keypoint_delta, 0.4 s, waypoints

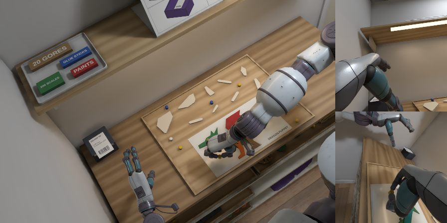R 11 1348 645, -1 100 0, -100 -1 7, 3, tips 24 41 133, 27 73 136, 9 54 86. L -298 1231 583, -9 40 91, 42 85 -33, 119, tips 22 14 152, 30 -130 154, 6 -130 154. Base. Camera 1402, -13 83 55, 99 16 0

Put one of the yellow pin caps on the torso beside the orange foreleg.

R566503562497501499506501499t500502499i500498499m500500500 L500500500i500500500m500500500 B500500500
